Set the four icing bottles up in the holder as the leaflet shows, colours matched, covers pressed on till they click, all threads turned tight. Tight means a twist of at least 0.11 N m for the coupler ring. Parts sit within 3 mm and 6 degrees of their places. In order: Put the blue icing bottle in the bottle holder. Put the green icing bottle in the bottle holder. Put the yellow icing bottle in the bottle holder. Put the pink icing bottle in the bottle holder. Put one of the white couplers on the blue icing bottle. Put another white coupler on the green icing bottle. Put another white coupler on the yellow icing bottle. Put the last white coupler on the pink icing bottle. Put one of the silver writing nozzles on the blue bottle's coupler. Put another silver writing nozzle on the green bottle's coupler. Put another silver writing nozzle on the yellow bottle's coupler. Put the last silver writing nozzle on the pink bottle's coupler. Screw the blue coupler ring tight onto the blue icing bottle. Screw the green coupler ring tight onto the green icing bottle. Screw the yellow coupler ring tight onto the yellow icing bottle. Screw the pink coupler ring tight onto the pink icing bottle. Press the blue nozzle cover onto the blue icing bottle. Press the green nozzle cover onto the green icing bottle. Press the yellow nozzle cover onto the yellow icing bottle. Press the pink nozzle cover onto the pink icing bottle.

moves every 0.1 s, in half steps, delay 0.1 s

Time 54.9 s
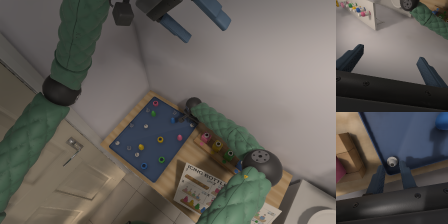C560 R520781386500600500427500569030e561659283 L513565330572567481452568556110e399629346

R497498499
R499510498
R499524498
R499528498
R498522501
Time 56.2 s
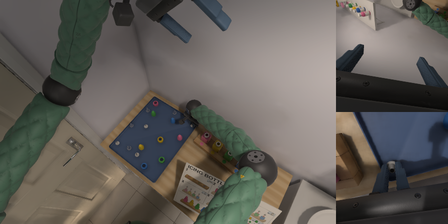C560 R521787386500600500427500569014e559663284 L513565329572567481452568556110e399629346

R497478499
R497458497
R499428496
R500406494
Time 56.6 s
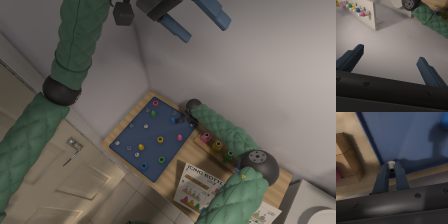C560 R521783386500600500427500569014e560661284 L513565330572567481452568556110e399629346

R511394483
R526400468e529456476
R544424448e540464459
R557450432e547478443
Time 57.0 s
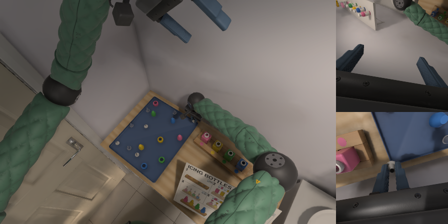C560 R523764383500600501427500569014e568650277 L513565329572567481452568556110e399629346

R566476423e545494439
R570488421e544500436
R571494419e541502435
R571496417e541504428
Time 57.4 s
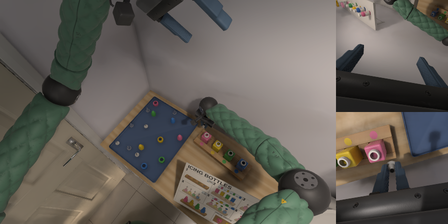C560 R537757368500600500427500569014e579644262 L514565329572567482452568556110e399629346

R568490420e535498435
R571494417
R571494419
R572490420
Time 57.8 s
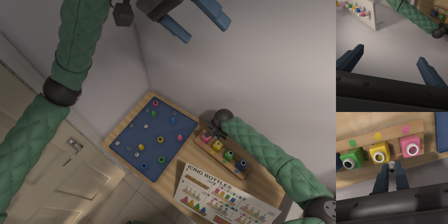C560 R552757351500600500427500569014e589643244 L513566330572567481452568556110e399629346

R572494416
R571494417e521500432
R569496419
R566496423
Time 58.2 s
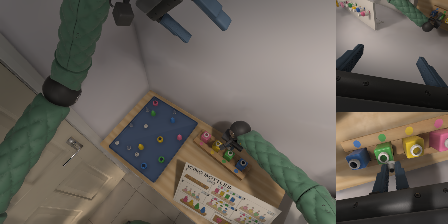C560 R568756334500600500427500569014e596642224 L514565329572567481452568556110e399629346

R559504430
R545506446
R530510462
R517512478
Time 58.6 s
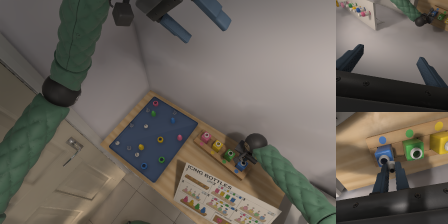C560 R580757321500600500427500569014e599642209 L513565329572567482452568556110e399629346

R505506492
hold
hold
hold
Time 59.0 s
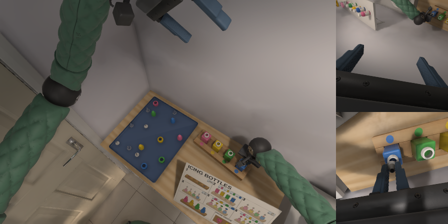C560 R583759318500600500427500569014e599643207 L513565330572567481452568556110e399629346

R497504497
R496514500
R496518500
R497516499
